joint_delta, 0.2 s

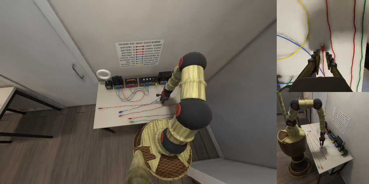R joints 18 22 51 98 -7 8 81, 430 -137 60, 0 -2 -100, -100 4 0, 21. Torso joints 378. Base. Head -6 61. Camera 42 182 1051, 48 -5 -88, -11 -99 0

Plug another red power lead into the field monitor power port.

R500502505497491496508499 B500500500
